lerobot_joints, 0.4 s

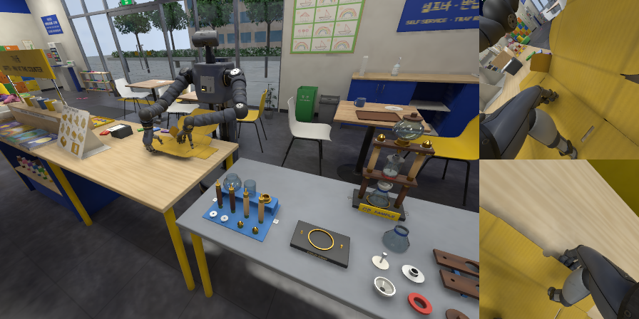R joints 57 9 -48 59 42 -96 33, 596 -86 821, -55 0 -84, 84 0 -55, 45, tips 15 17 124, 21 78 125, 4 77 125, -13 78 122, -27 80 109. L joints 60 31 -80 90 98 -60 -61, 452 27 794, -1 -4 -100, 31 95 -4, 96, tips 15 14 122, 21 -106 124, 5 -106 125, -13 -107 122, -28 -103 103. Torso joints 671. Base. Camera 1359 948 1394, -75 -42 -51, -47 88 -4
{"right_j1.pos": 57.3, "right_j2.pos": 9.0, "right_j3.pos": -47.8, "right_j4.pos": 59.4, "right_j5.pos": 41.7, "right_j6.pos": -96.1, "right_j7.pos": 33.5, "right_grip.pos": 47, "right_thumb_x.pos": 15.0, "right_thumb_y.pos": 17.5, "right_thumb_z.pos": 124.1, "right_index_x.pos": 21.3, "right_index_y.pos": 77.9, "right_index_z.pos": 125.3, "right_middle_x.pos": 4.3, "right_middle_y.pos": 76.9, "right_middle_z.pos": 125.2, "right_ring_x.pos": -12.7, "right_ring_y.pos": 78.3, "right_ring_z.pos": 121.9, "right_little_x.pos": -27.4, "right_little_y.pos": 79.7, "right_little_z.pos": 108.9, "left_j1.pos": 59.9, "left_j2.pos": 31.5, "left_j3.pos": -80.4, "left_j4.pos": 90.3, "left_j5.pos": 98.4, "left_j6.pos": -60.5, "left_j7.pos": -61.1, "left_grip.pos": 100, "left_thumb_x.pos": 14.5, "left_thumb_y.pos": 14.0, "left_thumb_z.pos": 122.3, "left_index_x.pos": 20.7, "left_index_y.pos": -105.6, "left_index_z.pos": 124.2, "left_middle_x.pos": 4.9, "left_middle_y.pos": -105.9, "left_middle_z.pos": 125.0, "left_ring_x.pos": -12.8, "left_ring_y.pos": -107.1, "left_ring_z.pos": 121.9, "left_little_x.pos": -28.1, "left_little_y.pos": -103.3, "left_little_z.pos": 102.8, "t1.pos": 670.7, "forward.pos": 0.0, "left.pos": 0.0, "turn_left.pos": 0.0}

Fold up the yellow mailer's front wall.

{"right_j1.pos": 58.9, "right_j2.pos": 10.1, "right_j3.pos": -51.6, "right_j4.pos": 59.2, "right_j5.pos": 45.2, "right_j6.pos": -94.6, "right_j7.pos": 35.0, "right_grip.pos": 45, "right_thumb_x.pos": 15.2, "right_thumb_y.pos": 17.4, "right_thumb_z.pos": 124.1, "right_index_x.pos": 20.3, "right_index_y.pos": 74.9, "right_index_z.pos": 125.3, "right_middle_x.pos": 3.3, "right_middle_y.pos": 75.9, "right_middle_z.pos": 125.2, "right_ring_x.pos": -12.6, "right_ring_y.pos": 76.8, "right_ring_z.pos": 121.6, "right_little_x.pos": -27.4, "right_little_y.pos": 76.7, "right_little_z.pos": 108.9, "left_j1.pos": 59.0, "left_j2.pos": 31.4, "left_j3.pos": -80.6, "left_j4.pos": 89.2, "left_j5.pos": 98.7, "left_j6.pos": -60.2, "left_j7.pos": -62.5, "left_grip.pos": 100, "left_thumb_x.pos": 15.5, "left_thumb_y.pos": 9.8, "left_thumb_z.pos": 124.3, "left_index_x.pos": 20.6, "left_index_y.pos": -105.5, "left_index_z.pos": 124.3, "left_middle_x.pos": 2.9, "left_middle_y.pos": -106.9, "left_middle_z.pos": 125.0, "left_ring_x.pos": -12.8, "left_ring_y.pos": -106.2, "left_ring_z.pos": 121.6, "left_little_x.pos": -28.5, "left_little_y.pos": -104.0, "left_little_z.pos": 102.6, "t1.pos": 670.8, "forward.pos": 0.0, "left.pos": -0.1, "turn_left.pos": 0.0}
